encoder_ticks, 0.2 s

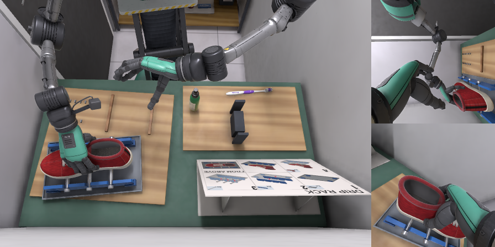R joints 21 34 -9 101 34 -74 23, 545 -280 139, 1 18 -98, 100 -10 -1, 62, tips 15 7 124, 21 85 125, 4 84 126, -13 86 122, -28 83 109. L joints 79 33 -78 95 -45 48 62, 442 -111 312, 35 -72 -60, 80 57 -21, 92, tips 15 8 124, 21 -97 127, 4 -102 125, -12 -102 122, -28 -101 104. Torso joints 327. Base. Camera 782 -60 911, -35 9 -93, 19 98 3
2292,2433,1947,3194,2437,1202,2314,62,15,7,124,21,85,125,4,84,126,-13,86,122,-28,83,109,2951,2421,1156,3133,1540,2592,2754,92,15,8,124,21,-97,127,4,-102,125,-12,-102,122,-28,-101,104,327,0,0,2048

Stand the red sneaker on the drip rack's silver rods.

2290,2433,1946,3193,2435,1203,2314,69,15,2,124,21,90,125,4,89,126,-13,92,122,-28,89,109,2951,2420,1156,3132,1540,2592,2754,93,15,8,124,21,-101,125,4,-102,125,-12,-102,122,-28,-101,105,327,0,0,2048
